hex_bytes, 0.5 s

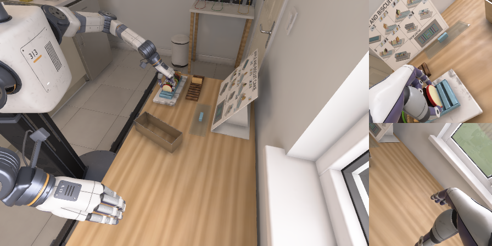R -199 483 160, 0 100 0, 100 0 4, 96, tips 15 -12 123, 21 106 124, 4 106 125, -13 107 122, -28 104 102. L -76 656 868, 0 100 0, -96 0 27, 34, tips 14 -13 124, 15 -79 125, 6 -45 62, -10 -43 56, -22 -42 51. Base. Camera 732, 2 74 67, 100 -3 0

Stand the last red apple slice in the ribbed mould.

8008008008008008000008008008008008008008008008008008008008008008007FC7FB88F800800800CC9800800800800800800800800800800800800800800800800800800
